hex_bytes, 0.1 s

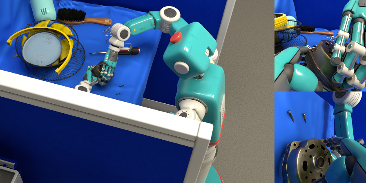R -62 1399 1103, -48 88 -5, 7 -2 -100, 63, tips 10 -18 75, 14 79 76, 2 80 76, -8 81 74, -19 77 61. L -84 1417 1093, 69 54 48, 50 14 -86, 63, tips 10 12 79, 14 -75 79, 3 -75 81, -9 -73 79, -19 -67 69. Camera 1457, 4 81 58, 100 -4 0

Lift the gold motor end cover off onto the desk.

7FC7FF8048008008000008018658307FF7D98108007E580480080080080080080080080080080080080004A800800800800800800800800800800800800800800800
